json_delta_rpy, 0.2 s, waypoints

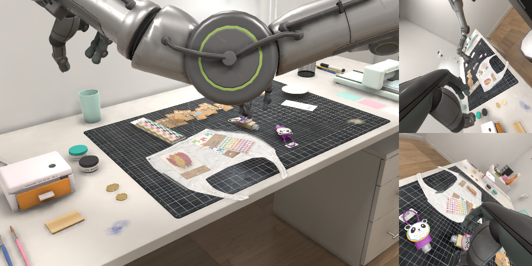R 478 -506 72, -2 -8 -100, 71 70 -7, 64, tips 18 15 148, 28 96 149, 8 97 149, -12 48 79, -26 46 71. L 789 105 416, 34 -30 -89, 53 84 -8, 43, tips 18 -25 148, 28 -86 149, 7 -86 149, -12 -48 79, -26 -46 71. Camera 456 776 611, 15 -88 -44, -99 -16 -2

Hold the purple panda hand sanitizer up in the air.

{"right": {"position": {"x": -39.6, "y": 14.6, "z": 0.1}, "rotation": {"roll": -4.6, "pitch": -1.8, "yaw": -9.0}, "thumb": {"thumb_x": 0.1, "thumb_y": -0.4, "thumb_z": 0.0}, "index": {"index_x": 0.0, "index_y": 0.2, "index_z": 0.0}, "middle": {"middle_x": 0.0, "middle_y": 0.1, "middle_z": 0.0}, "ring": {"ring_x": -0.1, "ring_y": 0.0, "ring_z": 0.0}, "little": {"little_x": 0.2, "little_y": -0.1, "little_z": 0.0}}, "left": {"position": {"x": 0.0, "y": 0.3, "z": 0.2}, "thumb": {"thumb_x": 0.3, "thumb_y": -0.1, "thumb_z": -0.5}, "index": {"index_x": 0.0, "index_y": -0.6, "index_z": 0.0}, "middle": {"middle_x": 0.3, "middle_y": 0.2, "middle_z": -0.6}, "ring": {"ring_x": 0.0, "ring_y": 0.0, "ring_z": 0.2}, "little": {"little_x": 0.1, "little_y": -0.1, "little_z": 0.0}}}
